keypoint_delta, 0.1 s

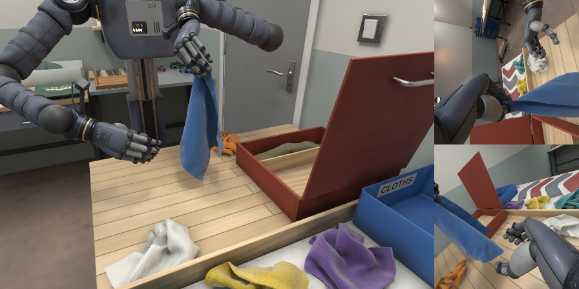R -178 321 637, 65 46 60, 68 0 -74, 51, tips 15 14 124, 21 79 125, 4 80 126, -12 80 122, -28 82 109. L -39 156 705, 55 78 -28, 47 -2 88, 0, tips 13 -43 123, 22 -48 125, 5 -51 127, -12 -47 122, -28 -49 109. Base. Camera 1304, 0 46 89, 100 -1 0

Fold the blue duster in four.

R500500500503500497497500503t500500500i500500500m500500500r500500500l500500500 L505499513490501482485501485t507467482i496520490m500514492r500500500l500499500 B500500500
